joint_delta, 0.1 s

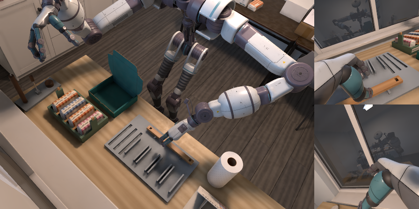R joints 81 18 -13 99 56 -82 55, 819 -56 590, 9 82 -56, 99 -2 13, 119, tips 21 -14 152, 30 130 154, 6 130 155. L joints 101 85 -110 123 37 -27 71, 576 362 101, 8 -28 -96, -100 2 -9, 42, tips 21 -27 153, 34 -89 154, 9 -89 154. Torso joints 490. Camera 1156 614 1230, -51 -31 -81, -64 76 11

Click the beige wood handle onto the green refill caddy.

R500500500499500500499500t500500500 L487521505502481495535499t500500500i500500500m500500500
